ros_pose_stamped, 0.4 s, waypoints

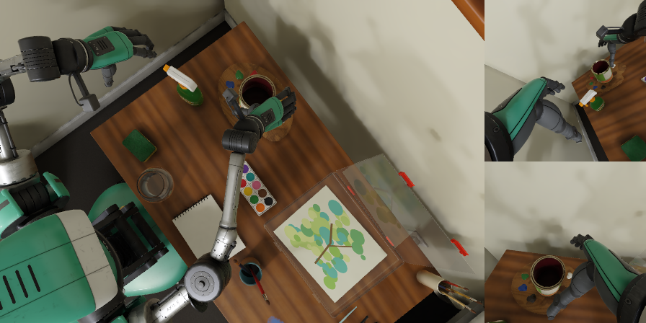R 758 61 978, 11 43 -90, 97 -25 0, 96, tips 15 -30 112, 21 125 110, 4 126 111, -13 127 108, -30 122 87. L 535 266 1175, 0 0 -100, -100 0 0, 96, tips 15 12 123, 21 -106 124, 4 -106 125, -13 -107 122, -28 -104 102. Camera 570 -90 1980, 5 5 -100, 80 -60 1
right_pose: {position: {x: 0.7577, y: 0.0610, z: 0.9778}, orientation: {x: -0.771, y: -0.595, z: -0.179, w: 0.140}}
right_gripper: {position: 0.0960}
right_thumb: {thumb_x: 0.0150, thumb_y: -0.0296, thumb_z: 0.1119}
right_index: {index_x: 0.0208, index_y: 0.1250, index_z: 0.1105}
right_middle: {middle_x: 0.0038, middle_y: 0.1261, middle_z: 0.1110}
right_ring: {ring_x: -0.0125, ring_y: 0.1270, ring_z: 0.1083}
right_little: {little_x: -0.0298, little_y: 0.1221, little_z: 0.0866}
left_pose: {position: {x: 0.5347, y: 0.2658, z: 1.1745}, orientation: {x: 0.707, y: -0.707, z: 0.000, w: 0.000}}
left_gripper: {position: 0.0960}
left_thumb: {thumb_x: 0.0151, thumb_y: 0.0120, thumb_z: 0.1231}
left_index: {index_x: 0.0211, index_y: -0.1057, index_z: 0.1242}
left_middle: {middle_x: 0.0040, middle_y: -0.1062, middle_z: 0.1253}
left_ring: {ring_x: -0.0125, ring_y: -0.1069, ring_z: 0.1215}
left_little: {little_x: -0.0281, little_y: -0.1044, little_z: 0.1022}

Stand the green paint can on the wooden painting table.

right_pose: {position: {x: 0.7731, y: 0.0825, z: 0.9549}, orientation: {x: -0.773, y: -0.585, z: -0.195, w: 0.148}}
right_thumb: {thumb_x: 0.0150, thumb_y: -0.0328, thumb_z: 0.1102}
right_index: {index_x: 0.0209, index_y: 0.1258, index_z: 0.1100}
right_middle: {middle_x: 0.0038, middle_y: 0.1257, middle_z: 0.1112}
right_ring: {ring_x: -0.0126, ring_y: 0.1271, ring_z: 0.1078}
right_little: {little_x: -0.0298, little_y: 0.1221, little_z: 0.0875}
left_pose: {position: {x: 0.5344, y: 0.2654, z: 1.1747}, orientation: {x: 0.707, y: -0.707, z: 0.000, w: 0.000}}
